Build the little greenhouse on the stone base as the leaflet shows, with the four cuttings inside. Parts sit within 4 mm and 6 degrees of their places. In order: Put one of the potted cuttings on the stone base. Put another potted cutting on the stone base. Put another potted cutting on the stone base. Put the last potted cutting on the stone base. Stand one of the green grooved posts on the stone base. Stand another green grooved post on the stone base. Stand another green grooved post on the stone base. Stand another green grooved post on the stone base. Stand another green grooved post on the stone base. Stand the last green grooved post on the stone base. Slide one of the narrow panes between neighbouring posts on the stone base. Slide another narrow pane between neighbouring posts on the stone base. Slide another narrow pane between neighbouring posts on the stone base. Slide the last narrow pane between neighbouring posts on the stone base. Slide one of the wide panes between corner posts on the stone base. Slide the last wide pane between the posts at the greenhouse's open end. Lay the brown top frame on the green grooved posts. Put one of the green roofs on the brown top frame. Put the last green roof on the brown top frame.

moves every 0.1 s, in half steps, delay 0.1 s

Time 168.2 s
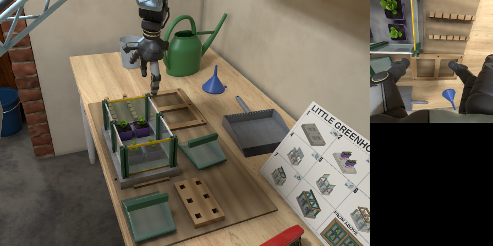C535 R477647525494599508463490592094t500435676i530624657m500552678r470625657e463513422

R551530556497500497500t500509500m500488489
R550534553497500497500t500509500m500489485
R549540551497500499500t500509500m500491488
R547546549497500499500t500509498m500497493
R545550546495500498500t500510492m500497497e509578550
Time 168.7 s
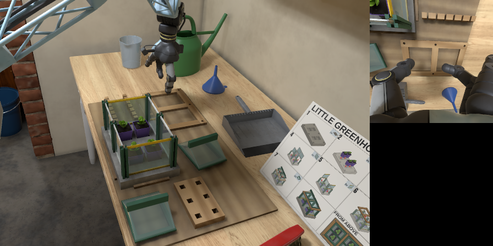C535 R491656539494600504463494593063t500447676i530624657m500534662r470625657e468530436

R538556542t500511487m500497499
R536564536497500497500t500511484
R529568528497502497500t500510488
R518572521497500499500t500505498m500497499r500499501
R508566510497500499500t500502504i500497502m500489496r500495504
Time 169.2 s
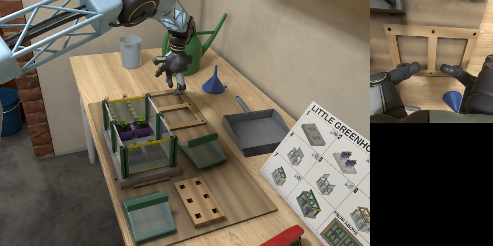C535 R500672548494600500464498593042t500465658i530624657m500531660r470625657e469551449

R503556503t500496502i500500499m500501500r500501500
R500538500t500500497m500503501
R499524498t500502496
R500508500t500502499i500501500m500497499r500499501
Rt500505499i500498502m500489496r500493506
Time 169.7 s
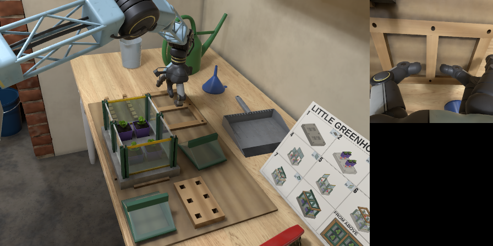C535 R501683549495600499464499593040t500466658i530624657m500529659r470625656e468561453

R500500500t500502500i500500501m500502501r500499500
Rr500502498
R499502498r500504497
R499512498
R500524500
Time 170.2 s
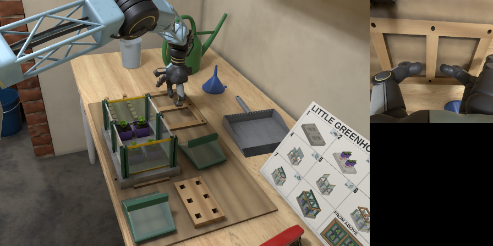C535 R500684549495600499464499593039t500468658i530625657m500530660r470625656e468561454

R500536500
R499540498
R499534498
R500524500
R500518500r500499501
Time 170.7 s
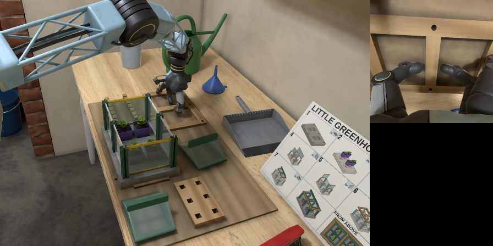C535 R500693549495600499464499593039t500468658i530625657m500530660r470626656e468567455

R499518498r500498501
hold
hold
Rr500496504
R499510498r500495504
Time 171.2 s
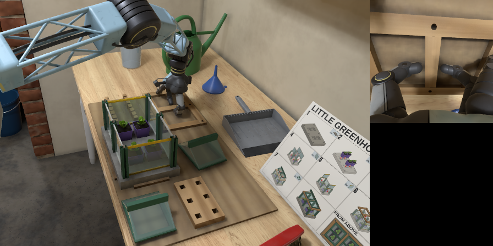C535 R501694549494600502464496593039t500468658i530625656m500531660r470626655e470567454

Rt500502500m500498500r500498502
Rt500506500m500495500
Rt500509500m500491500
Rt500511500m500490500r500498502
Rt500509500m500490500
Rt500498499m500496498
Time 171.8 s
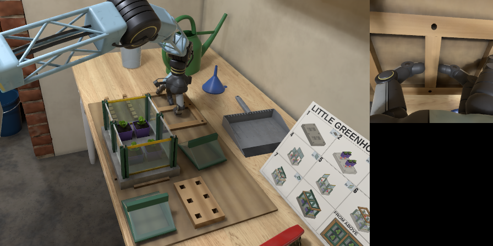C535 R501694549495600502464496593026t500474658i530626656m500524661r470627655e470567454

Rt500503496i500495504m500487492r500494505
Rt500509493i500493506m500479487r500490509
R499508496t500512493i500493506m500478487r500489510
R499500496t500514493i500493506m500477488r500488510e494508506
R499488496i500492506r500489509
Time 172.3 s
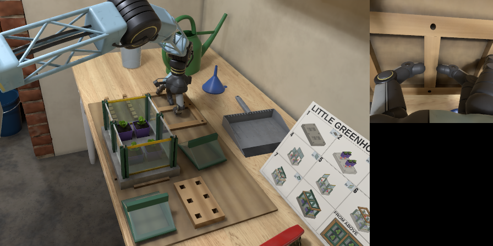C535 R500694549494600503464495593024t500474657i530623658m500521659r470625656e470567453

R499478496i500492506
R499472496t500514493i500492506
R499468498i500492505r500492506
R500462500i500492505r500492506
R500452500i500492505m500478487r500492505
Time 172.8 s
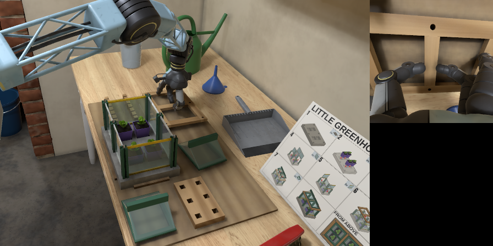C535 R500689549495600500464498593022t500475658i530612667m500520660r470615665e469564453

R500438500i500492505r500492505
R502416499i500492505r500492505
R501396497i500491504r500492505
R497388491
R492392482503500501500i500495502e500428462
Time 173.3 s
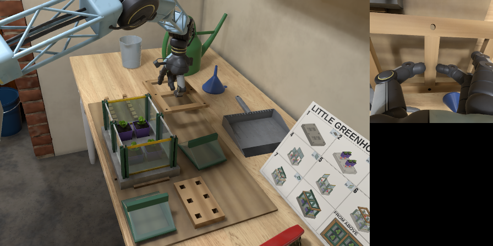C535 R501670549495600499464499593022t500475658i530600674m500520660r470603673e468552451

R484404459e505418441
R475420433503500503500e504408427
R466436414503500503500e502406415
R461452406503500503500
R459464400
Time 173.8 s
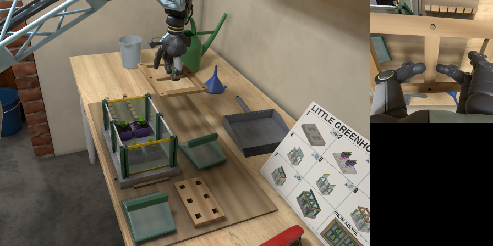C535 R495647536495600502464496593022t500475658i530595676m500520660r470600674e468529434

R458472396501500504500
R455478395503500503500
R457484394503500503500
R457488394502500506500
R457494394502500506500
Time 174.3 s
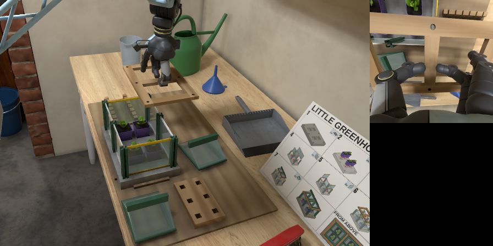C535 R484640509494600506464493593022t500475658i530595676m500520660r470600674e464507412

R457500394503500503500e479454421
R455504395503500503500
R459510400
R465516412501500504500
R475520441
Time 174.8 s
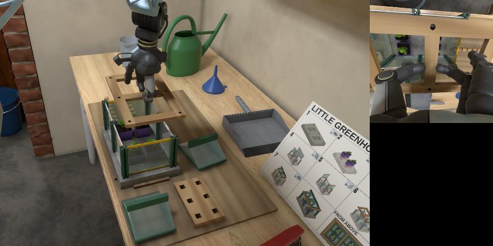C535 R473640482492599509464489593022t500475658i530595676m500520660r470600674e457495392

R487522469
R496514489
hold
hold
hold
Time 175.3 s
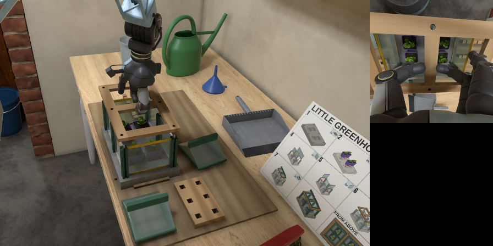C535 R470644474491599509464488593022t500475658i530595676m500520660r470600674e456493388

R501510502497498499500
R503520501497498497500
R503528501495498498500
R502528499495500498500
R502526499
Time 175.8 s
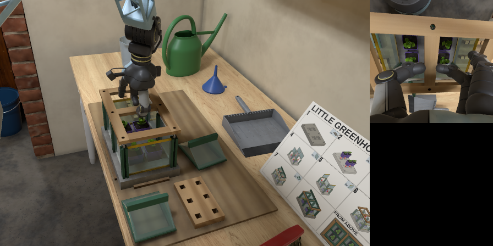C535 R470648474492599507463491592022t500475658i530595676m500520660r470600674e457495391

R500520500499500498500
R500518500
R500516500
hold
R499502498
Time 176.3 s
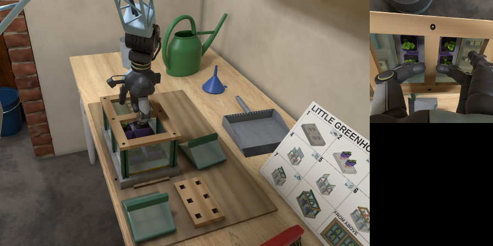C535 R470654474493600505463492593022t500475658i530595676m500520660r470600674e459498396

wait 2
Rm500480492r500499500
Rt500507499m500483494r500498501
Rt500492514i500498501m500505512r500496501
R499504498t500463522i500497502m500540522r500494503
Rt500442518i500496502m500559519r500493503
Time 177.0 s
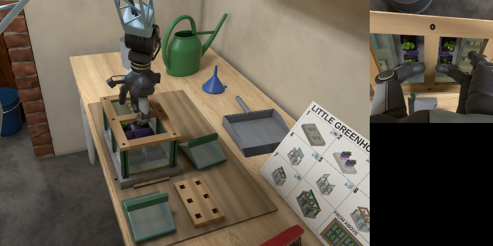C535 R470653474493600506463492592022t500474661i530594676m500519663r470598675e459497395

Rt500445505m500557505
Rt500467498m500534496
R500498500t500486497m500516496
Rt500492497m500507498r500499500
Rt500496498i500499500m500502499r500498500
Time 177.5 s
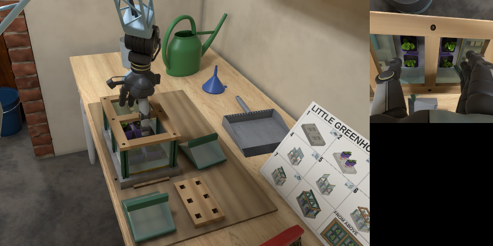C535 R470654474493600505463492593152t500412678i530591678m500588679r470591678e459498396

R500494500t500501498i500495500m500497499r500495500
R500488500t500506499i500492500m500492500r500493500
R502478499t500509500i500491500m500491500r500491500
R504466499t500509500i500491500m500490500r500491500
R519460500500498500500t500509500i500490500m500490500r500490500
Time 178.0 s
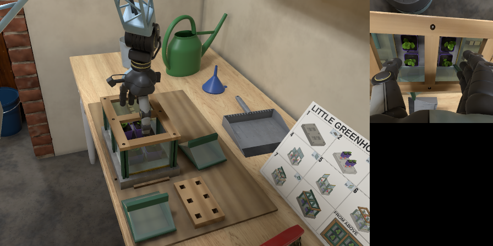C535 R471652474493600506463492593143t500415676i530582678m500582679r470582679e458496395

R540462501502496499500t500508500i500490500m500490500r500490500
R559472501t500506499i500489499m500490499r500490499e515510471
R568480500500496500500t500506500i500489500m500490500r500490500e521518476
R574486500499496498500t500507500i500489500m500489500r500489500e526522483
R575492502499496498500t500508500i500489500m500489500r500489500
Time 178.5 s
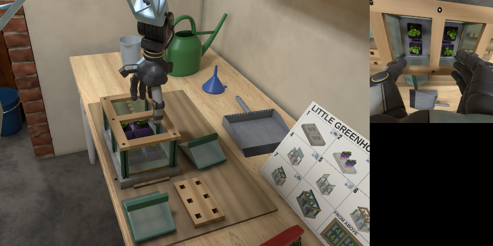C535 R482643474493600506460492591116t500427676i530565678m500566678r470566678e459497388

R576500499501496497500t500509500i500489500m500489500r500489500
R576506499t500509500i500489500m500489500r500489500
R574508500501498497500t500510499i500489500m500489500r500489500
R575512502501496497500t500510500i500489500m500489500r500488500
R575520502t500510500i500489500m500488500r500488500
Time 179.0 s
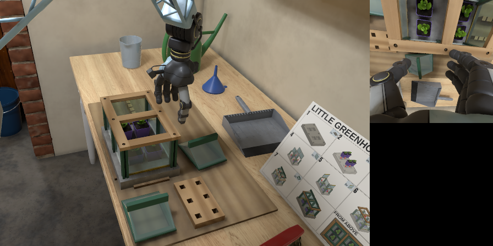C535 R502643474494600506457492590087t500438676i530549678m500549678r470549678e467504386

R572526500499496498500t500510500i500495500m500495500r500490500
R568534500501496497500t500510500i500495500m500495500r500495500
R562540502501496497500t500511500i500496500m500496500r500497500
R553550501501496497500t500511500i500496500r500498500e534552505
R545558501t500503499r500497499e532552506
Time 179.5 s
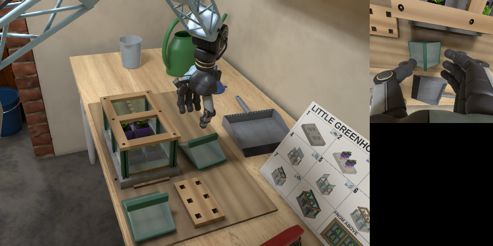C535 R520651474495600507454492588062t500453676i530538678m500538678r470537678e477516387

R530558500501498497500t500501500i500499500r500499500e526544508
R517550500501498497500t500502500e518532509
R504538501501498497500i500499500m500498500r500499500e511520507
R502524499t500511498i500494499m500494499r500495499e506512504
R499512498t500502500i500499500m500500499r500501500e501502502
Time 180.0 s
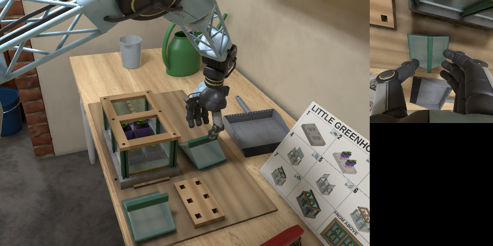C535 R528665475495600507452492587054t500458676i530536678m500536678r470535678e483528389

Rt500502500i500501500m500502500r500502500e501500502
R500500500
Rr500501500
Ri500499500m500499500
R500506500t500504500i500496500m500496500r500496500
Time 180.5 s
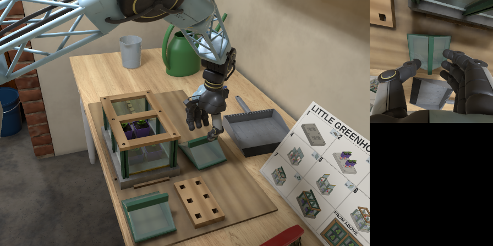C535 R528666474496600507452492587050t500462676i530535678m500536678r470536678e484528389

R500514500t500507500i500492500m500492500r500493500
R500530500t500510500i500490500m500490500r500490500
R497542499t500504500i500495500m500495500r500495500
R497540499t500504500i500496500m500495500r500495500
R499528498i500499500m500498500r500499500
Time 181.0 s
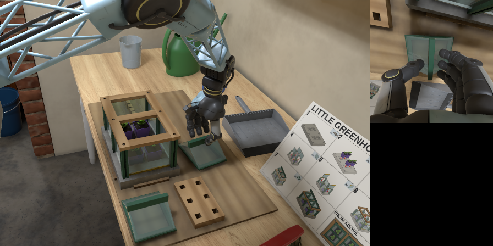C535 R528673474496600507452492587033t500470676i530526678m500526678r470527678e485531391

R500516500t500499500i500500501m500499500
Rt500502500i500499500m500499500r500498500
R500500500t500505498i500497499m500497499r500497499
Rt500499500i500499500m500499500r500500501
Rt500502500i500499500r500499500
Rt500502501i500496500m500497500r500496500
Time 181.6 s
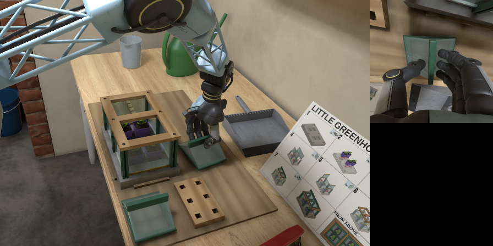C535 R528676474496600507452492587027t500473675i530524678m500523678r470525678e486534392

Ri500495500m500496500r500495500
Rt500504500i500495500m500495500r500495500
Rt500504500i500495500m500496500r500495500
Rt500504500i500495500m500496500r500495500
Rt500504500i500495500m500496500r500495500
